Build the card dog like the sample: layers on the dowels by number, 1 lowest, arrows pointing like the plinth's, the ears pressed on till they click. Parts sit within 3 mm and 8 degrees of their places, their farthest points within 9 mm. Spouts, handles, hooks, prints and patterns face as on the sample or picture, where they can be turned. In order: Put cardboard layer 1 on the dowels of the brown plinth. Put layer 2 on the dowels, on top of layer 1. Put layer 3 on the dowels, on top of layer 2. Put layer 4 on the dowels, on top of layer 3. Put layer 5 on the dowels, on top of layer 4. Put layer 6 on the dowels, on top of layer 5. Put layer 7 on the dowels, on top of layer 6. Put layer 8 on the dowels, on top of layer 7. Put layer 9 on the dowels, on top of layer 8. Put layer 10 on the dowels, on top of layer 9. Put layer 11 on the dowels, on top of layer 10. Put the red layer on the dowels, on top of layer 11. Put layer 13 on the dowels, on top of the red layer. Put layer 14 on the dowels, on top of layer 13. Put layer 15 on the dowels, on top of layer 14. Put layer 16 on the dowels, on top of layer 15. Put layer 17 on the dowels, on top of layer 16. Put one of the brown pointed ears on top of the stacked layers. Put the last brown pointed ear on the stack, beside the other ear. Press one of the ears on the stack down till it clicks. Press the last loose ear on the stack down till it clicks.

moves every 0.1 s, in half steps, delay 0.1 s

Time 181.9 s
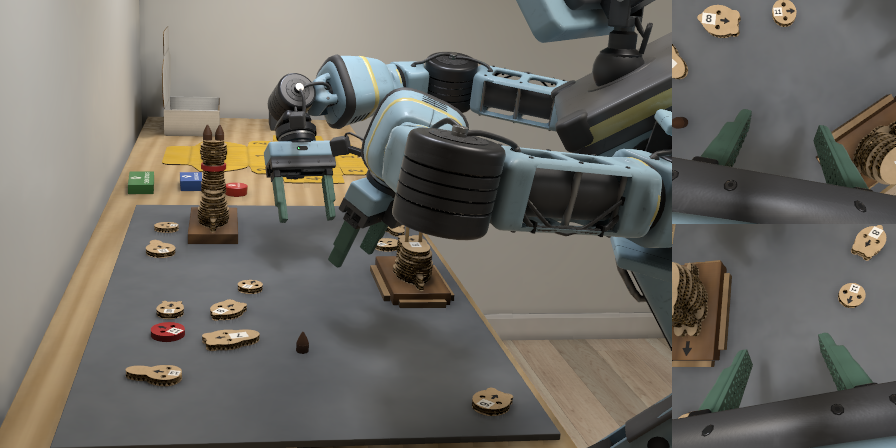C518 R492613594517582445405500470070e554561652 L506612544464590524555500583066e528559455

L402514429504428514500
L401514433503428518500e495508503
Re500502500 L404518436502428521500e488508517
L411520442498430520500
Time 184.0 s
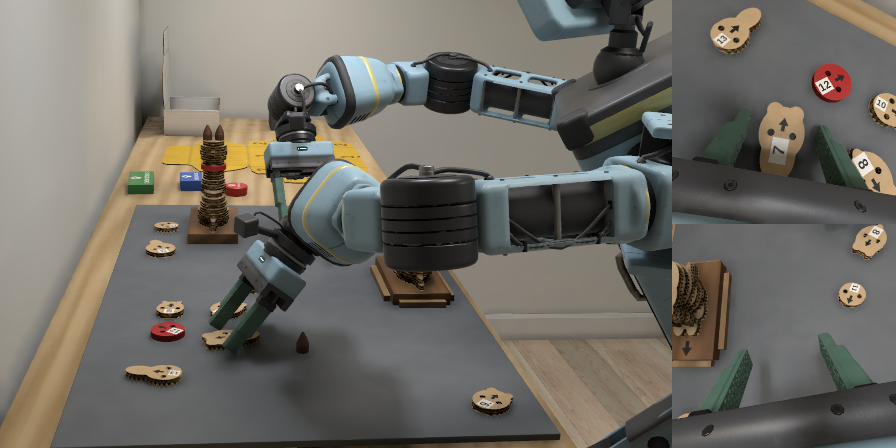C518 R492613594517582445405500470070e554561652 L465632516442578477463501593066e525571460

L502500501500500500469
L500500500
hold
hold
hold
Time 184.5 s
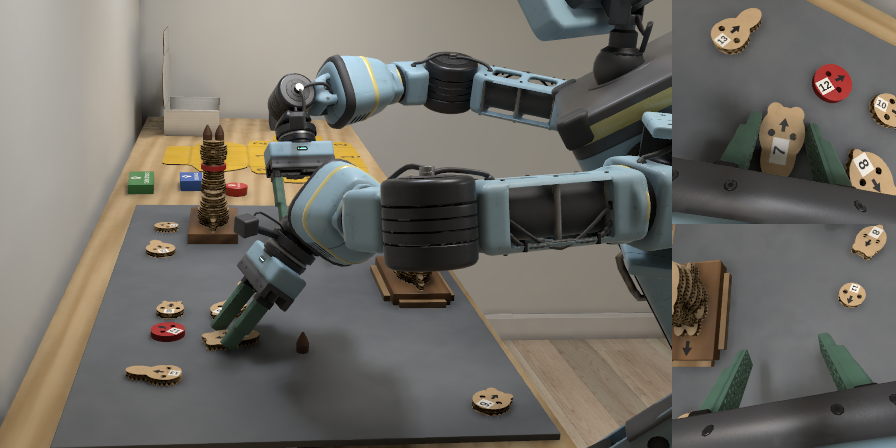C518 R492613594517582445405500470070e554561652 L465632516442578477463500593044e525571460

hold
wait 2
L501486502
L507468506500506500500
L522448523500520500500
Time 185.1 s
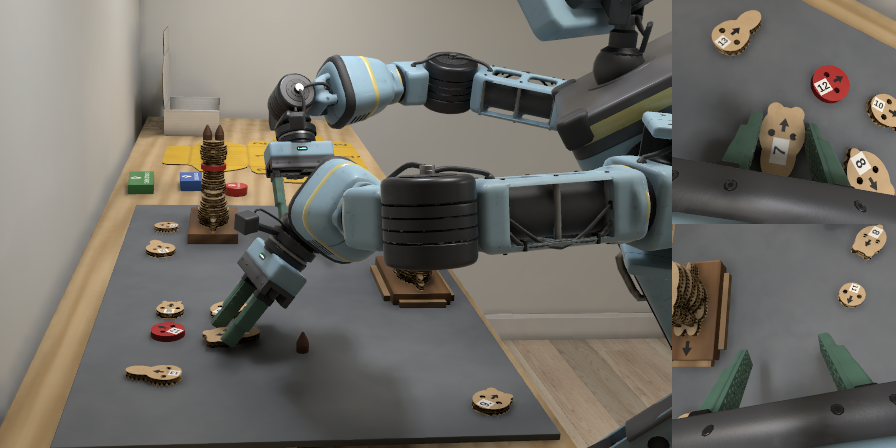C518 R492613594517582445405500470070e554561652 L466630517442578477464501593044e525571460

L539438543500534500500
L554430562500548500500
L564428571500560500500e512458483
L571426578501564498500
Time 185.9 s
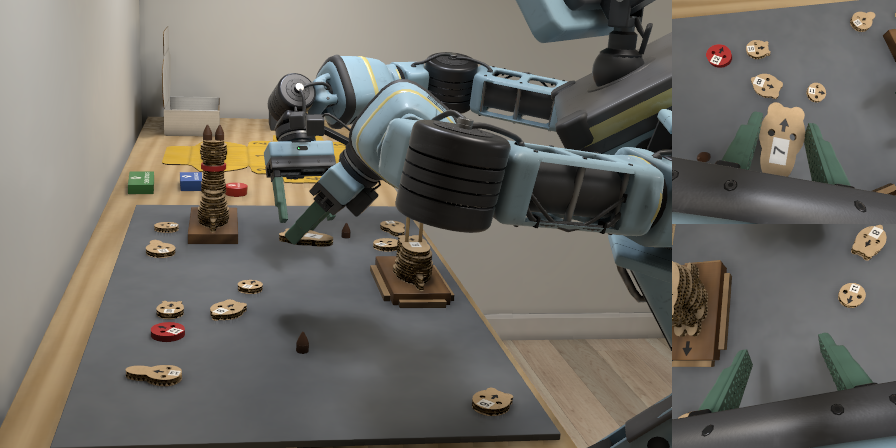C518 R492613594517582445405500470070e554562652 L491601545442578524540501592044e529557455

L585442580501566498500
L588448581500566500500
L593454580500566500500e491478529
L595460579501566498500e489480536
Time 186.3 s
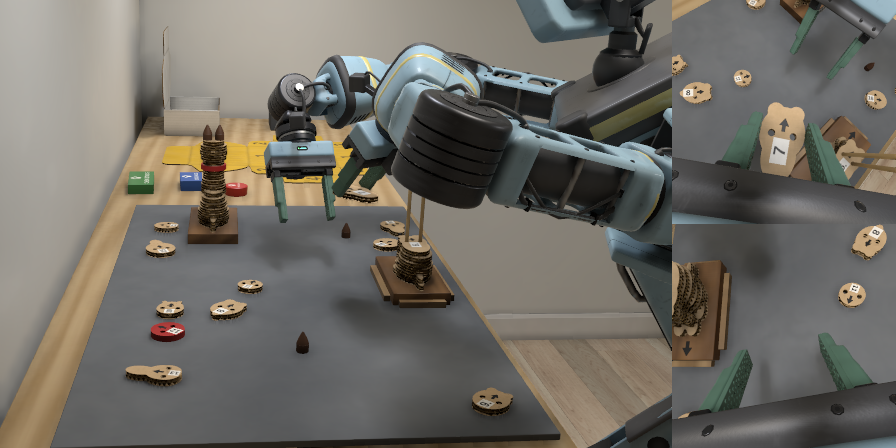C518 R492613594517582445405500470070e554562652 L510589562461578549579501562044e529551458

L594468576501562498500e484488545
L583480565500554500500e483496549
L566490551502542501500e487498542
L544502534502528499500e490506526
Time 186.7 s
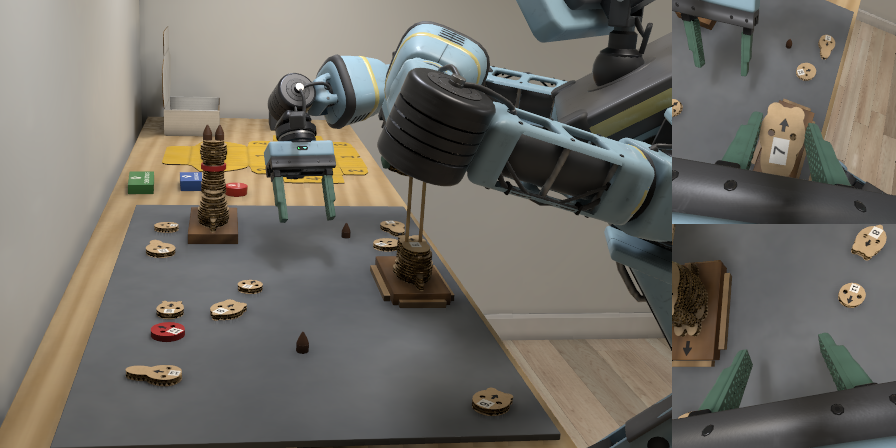C518 R492613594517582445405500470070e554562652 L529583577485578561597500523044e526548467

Re501492498 L526510518501516498500e492510519
L510508507
L503504503500502500500
L500502500
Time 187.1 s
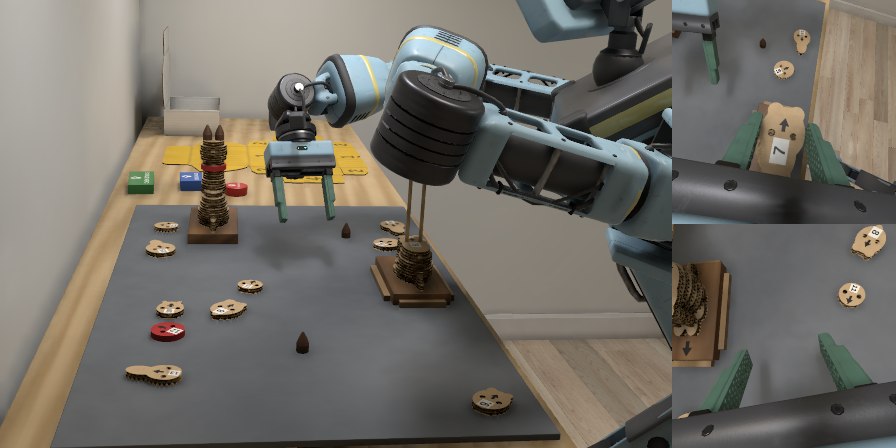C518 R492613594517582445405500470070e554561652 L534584581492578562599500513044e524549472

hold
hold
L498508499
L498514499
L500516500
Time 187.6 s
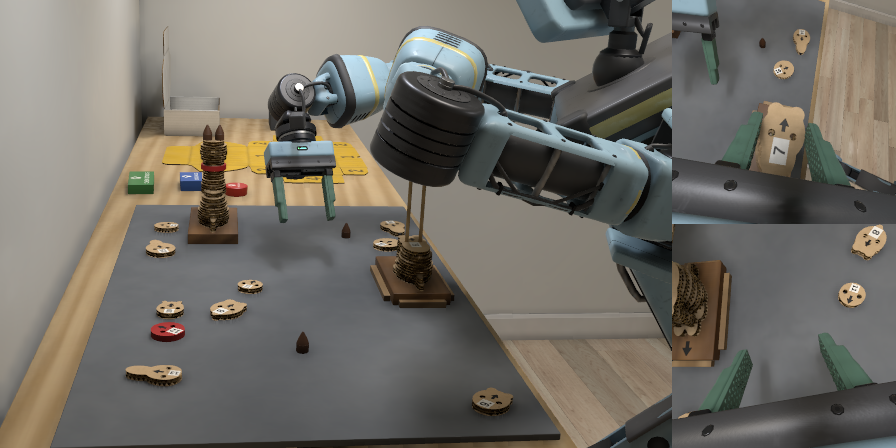C518 R492613594517582445405500470070e554561652 L534585581492578562599500512044e524550472

L500514500
L500510500
hold
hold
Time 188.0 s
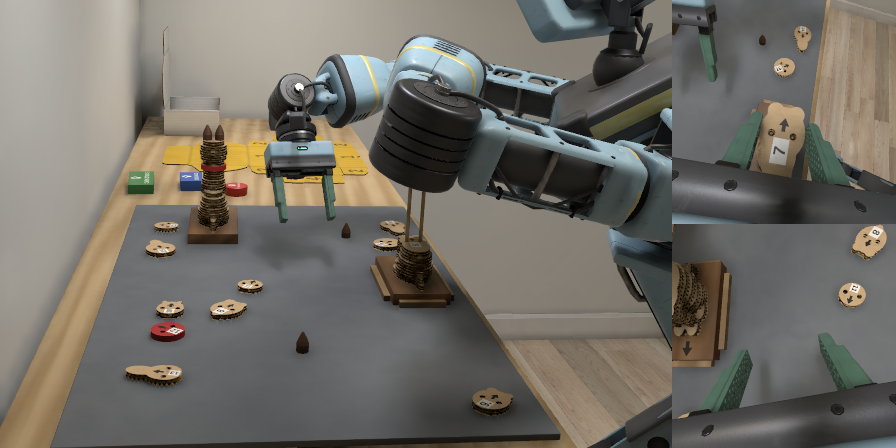C518 R492613594517582445405500470070e554561652 L534588581493578562599500512044e524551472

hold
L500516500
L500532500
L498556499
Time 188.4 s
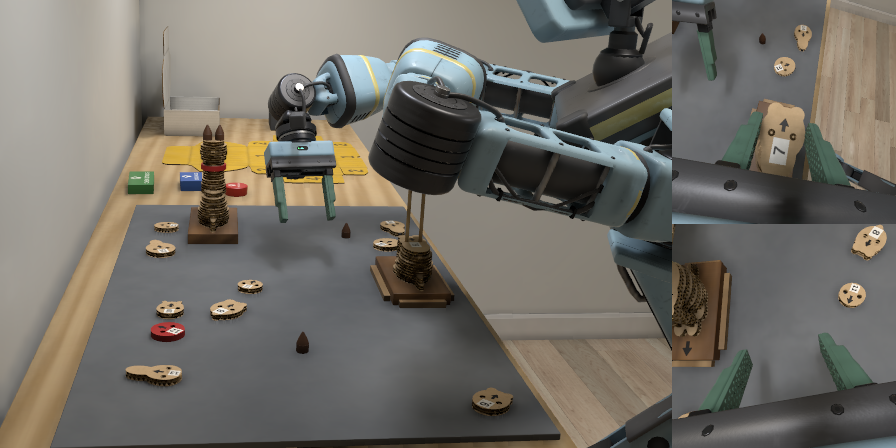C518 R492613594517582445405500470070e554561652 L534589581492578562599500512044e523552472

L498572499
L500582500e491540503
L500580500e494536505
L500568500
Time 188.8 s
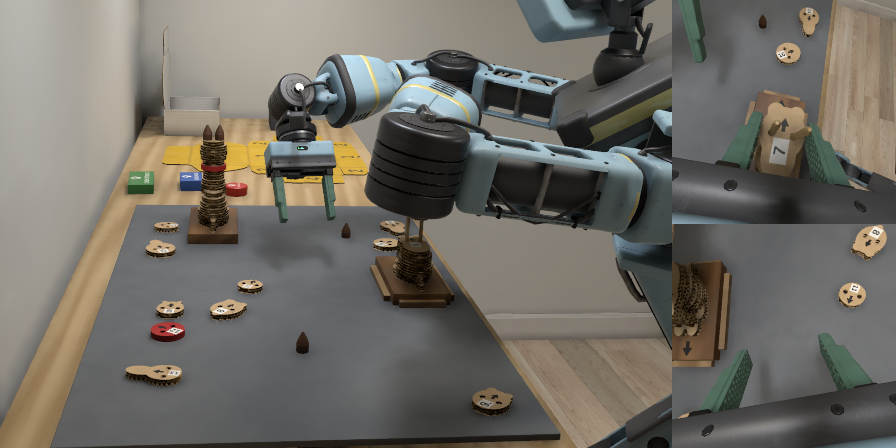C518 R492613594517582445405500470070e554561652 L534604581492578563599500512044e522559472

L500554500
L500538500
L500526500
L500516500
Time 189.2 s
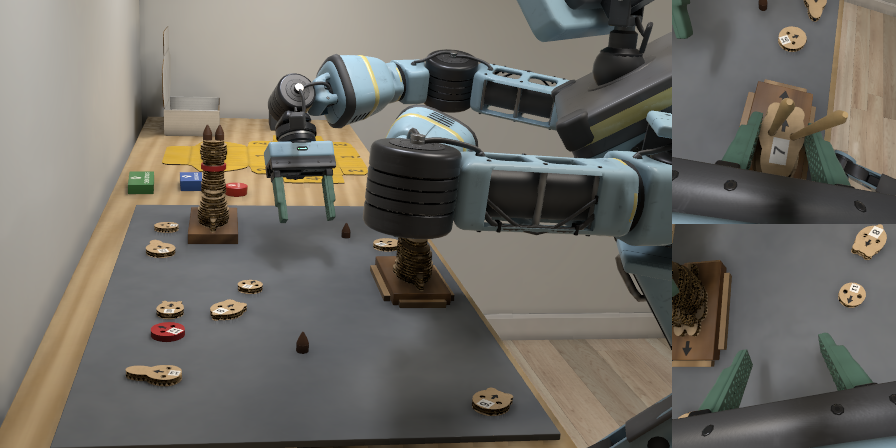C518 R492613594517582445405500470070e554561652 L534613581492578562599500512044e521565472

hold
hold
L498504499500500500519
R499500498 L499500498
R492498485498504499500 L499490489
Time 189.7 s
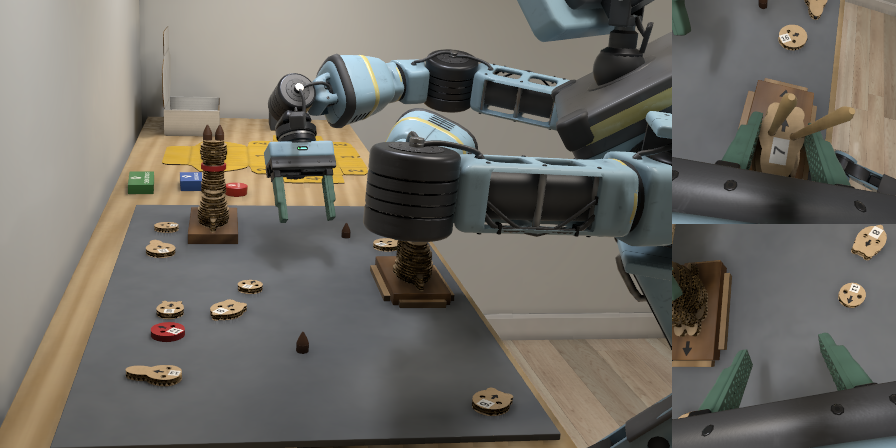C518 R492613594517582445405500470070e554561652 L534614581492578563599500512044e521566472

R485498468496510499500 L501480475
R472502441492526498500 L501486448506506502500e522496434
R458508416488544498496 L500498425514514502500e541512398
R448514401486554498500 L498514410519520499500
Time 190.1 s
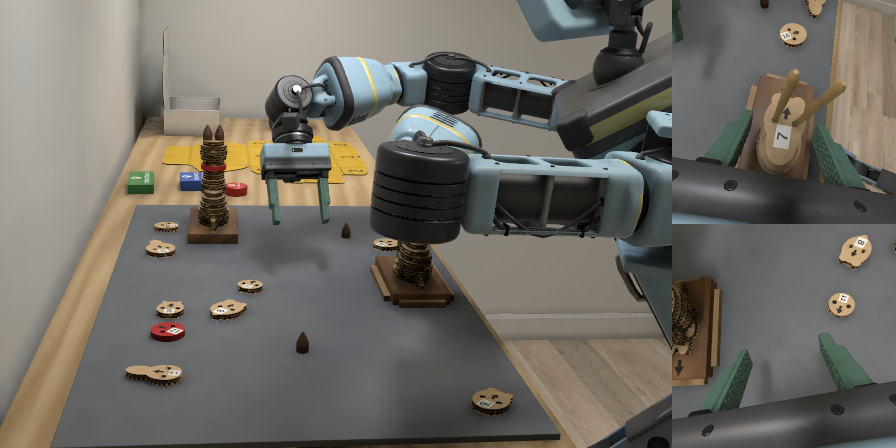C518 R489613587512580441402500480070e553562648 L534611575493577564599500511063e524565464

R443516397484558499500 L499526406523522501500
R443518397482556503500 L499530412523520499500
R444514402482554505500 L501524421521520498500
R446516409481550507500 L501520427519518499500
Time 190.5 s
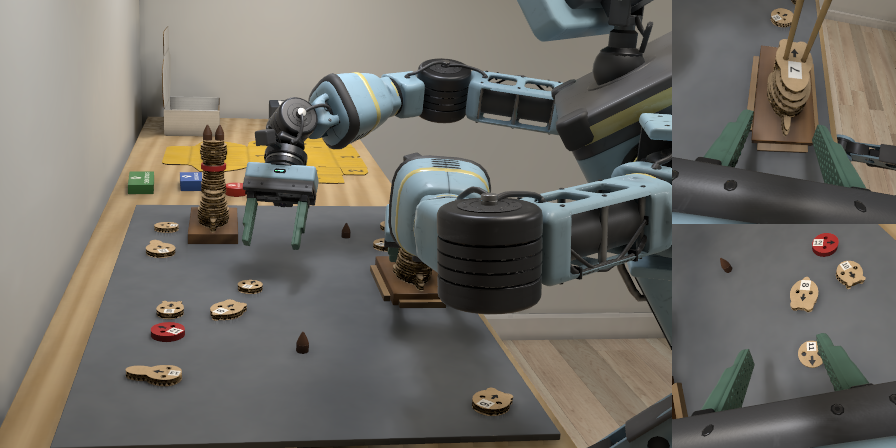C518 R477616565486573433402500520066e550564641 L534616555503565576600500496063e539573438

R451520419483544507500 L503518428519516499500
R465524442488528507500 L505514426520518498500
R480524469494514505500 L507512421520518498500
R491518489 L511510409520520498500
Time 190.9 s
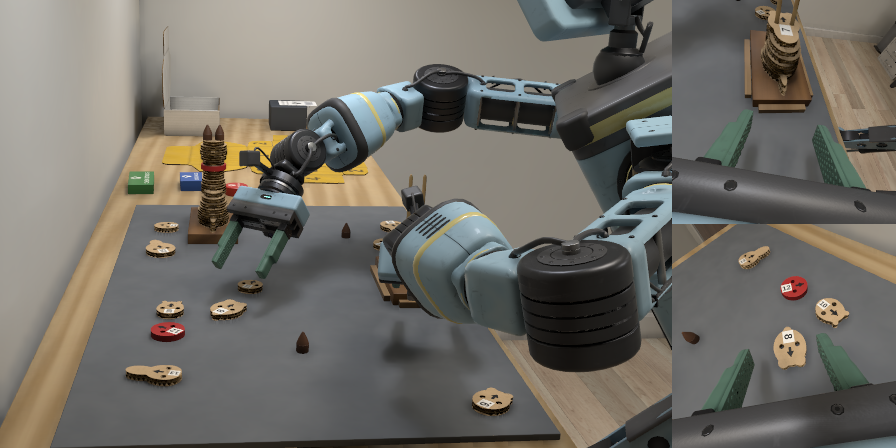C518 R467620548463564433412500548066e547566630 L534620539514554583599500484063e556578423

L515506394518524495500
R500502500 L521502381514530496500
L523498373509534498500
L527496368498538501500
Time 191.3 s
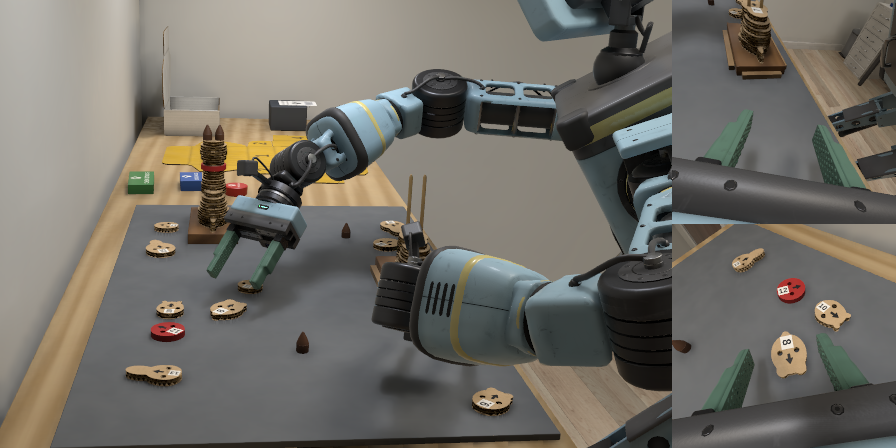C518 R466622547461563433414500550066e547568628 L538621516530542586595500467063e571576415

L532496367488542507500
L533496376482542511500
L530500392481538513500e526490491
Re499492496 L524510428484528510500e516498494
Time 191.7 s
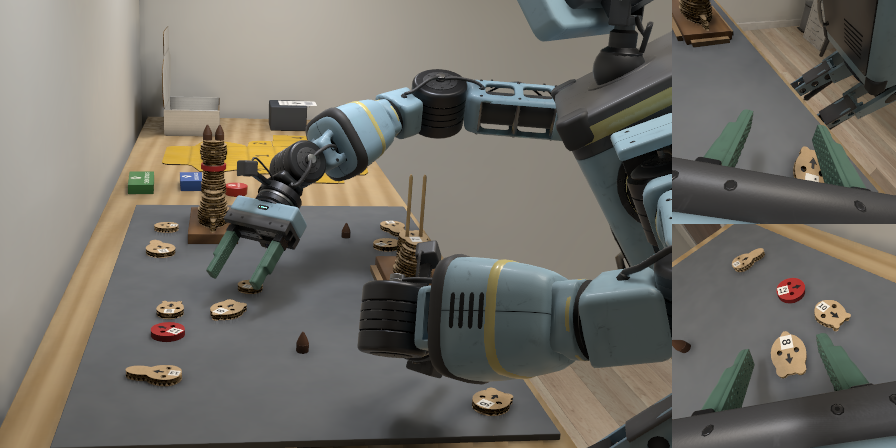C518 R466622547461563433414500550066e547568628 L544620488550548572582501442063e580571412

L517518465490516505500e505502497
L508514488e500500500
Le496502499
hold
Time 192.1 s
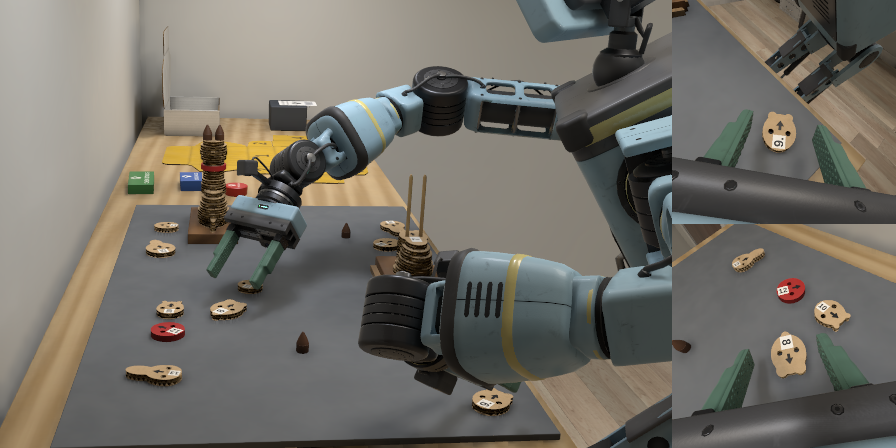C518 R466622547461563433414500550066e547567628 L548622478556556561573500432063e583571412

hold
R495514494
R493528488
R492536485
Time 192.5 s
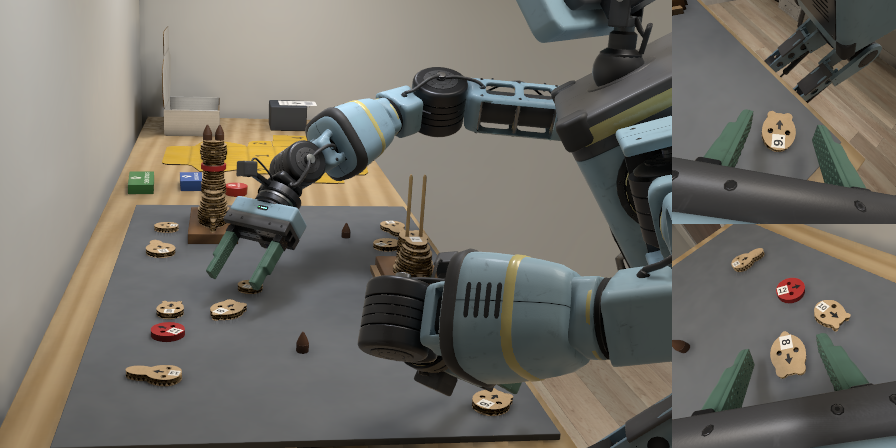C518 R466623546461563433414500550066e547568627 L548623478556556561573500432063e583571412

R491534487
R493528488
R494520492
R497510497
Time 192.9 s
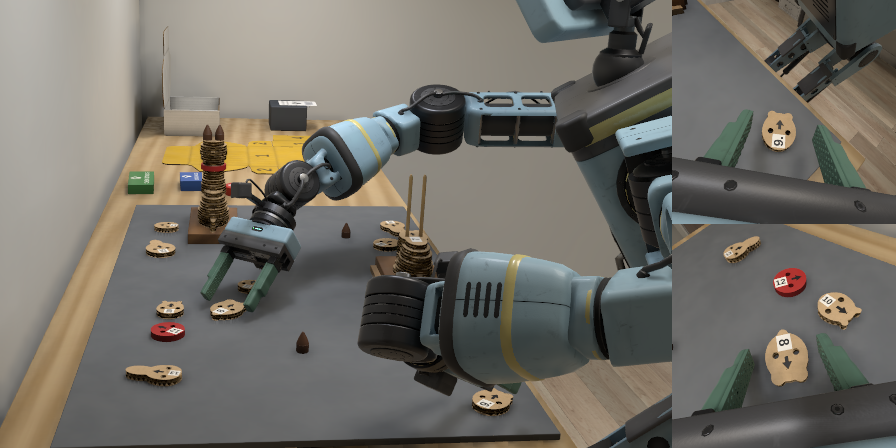C518 R464630543461563433414500550066e546574622 L548623478556556561573500432063e583571412

hold
hold
R500500500500500500469
hold
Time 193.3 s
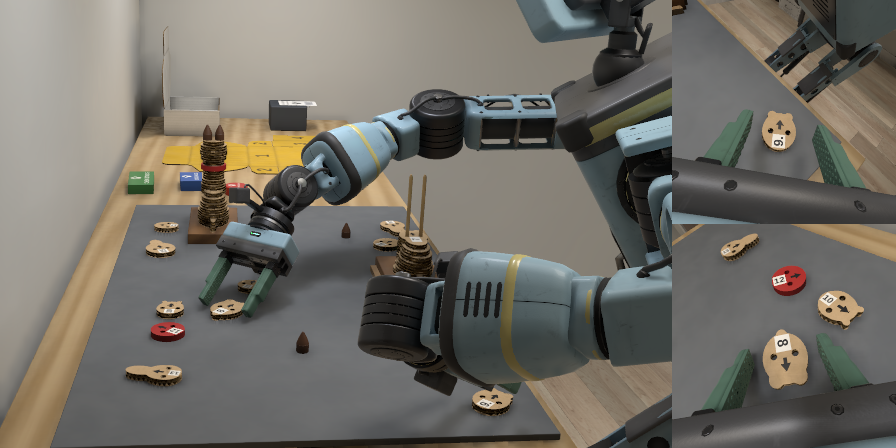C518 R464632543461563433414500550066e546575621 L548623478556556561573500432063e583571412

hold
hold
hold
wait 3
R502486501
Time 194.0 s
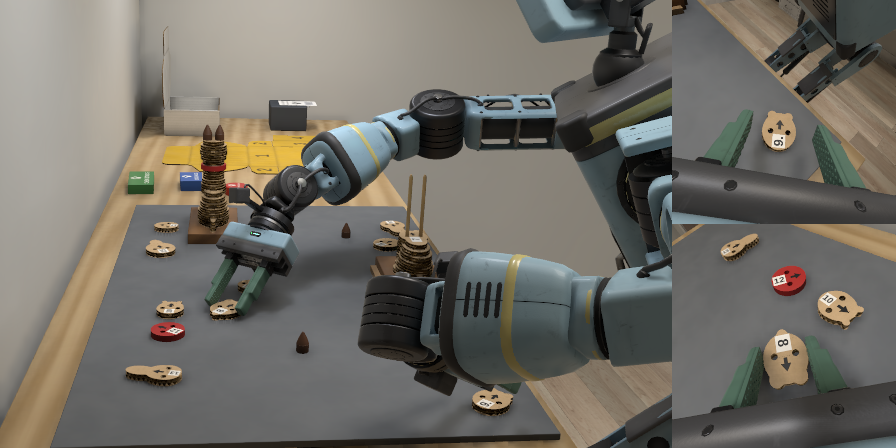C518 R463632543461563433414500550044e546575621 L548623478556556561573500432063e583571412

R507468504500498500500
R525446516500492500500
R548434527500484500500
R569422542500476500500
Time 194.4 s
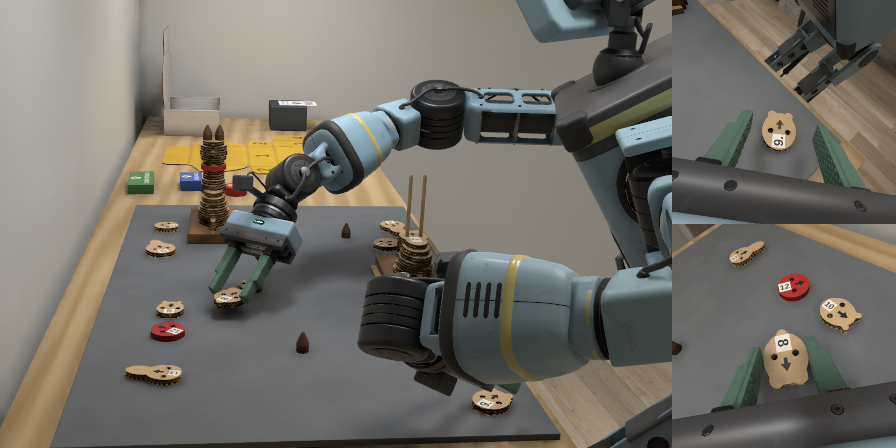C518 R466625544462563432412500548044e546570626 L548623478556556561573500432063e583571412

R584418548498470499500
R593416551498470499500
R599420553501472498500
R601422553501472498500
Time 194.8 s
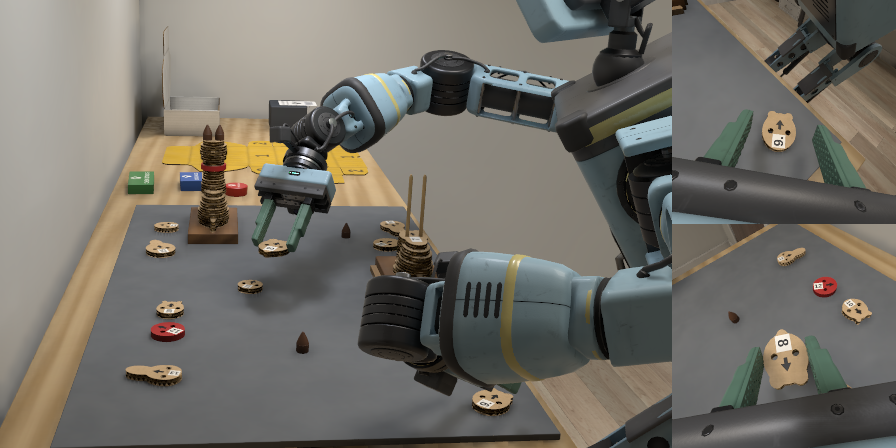C518 R483608554475563426405499531044e552559645 L548623478556556561573500432063e583571412

R603424552498472499500e552462578
R605428553498474499500e557468576
R610434552501474498500e558476570
R612446550501472498500e560486566
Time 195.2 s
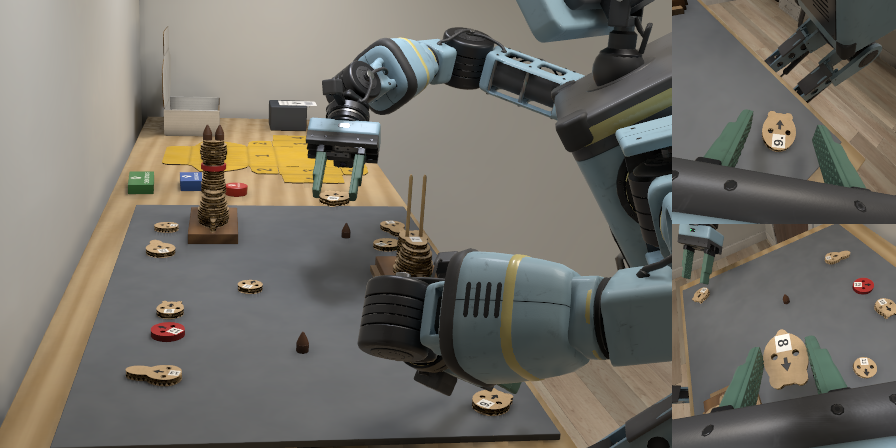C518 R505592565490562423401500513044e563550663 L548623478556556561573500432063e583571412

R610454550500472500500e557492559
R597468544501476498500e550498549
R578484534501482498500e541502537
R548504521501488498500
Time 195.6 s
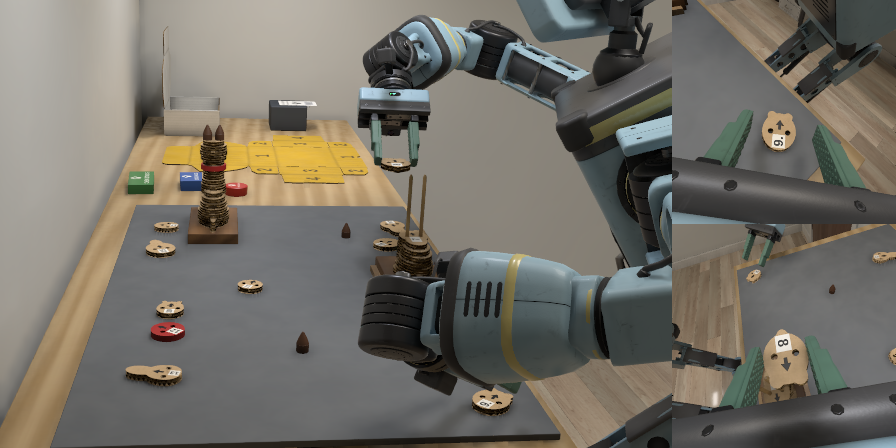C518 R528582576504563422400500494044e576548676 L548622478556556561573500432063e583571412

R524516509500492500500
R510514503
hold
hold
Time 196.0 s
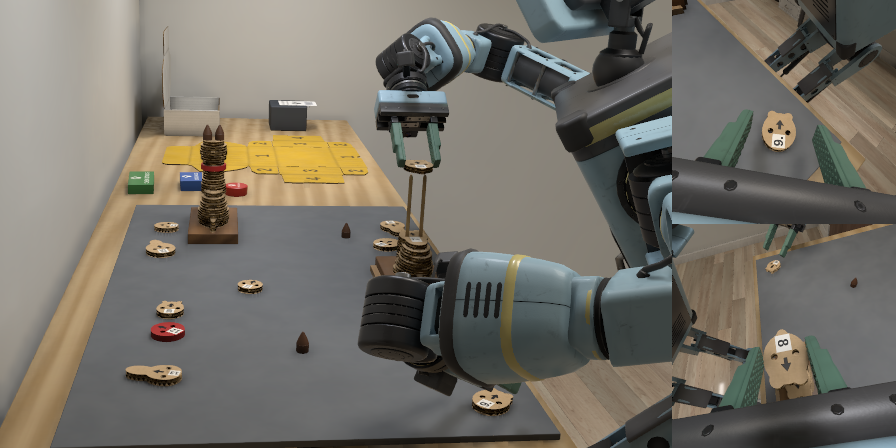C518 R535584578510563423401500488044e579550679 L548623478556556561573500432063e583571412

R500508500
R500516500
R500518500
R500514500
